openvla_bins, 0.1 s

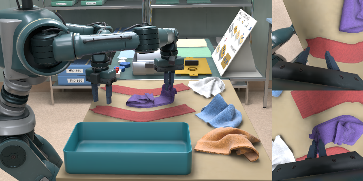R 133 -14 1679, 2 95 31, -96 11 -26, 8. L -129 35 1590, 4 95 32, 85 14 -50, 51. Base. Camera 576, -3 -95 -32

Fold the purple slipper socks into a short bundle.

122 126 126 128 132 129 16 128 128 128 128 128 128 119 128 128 128
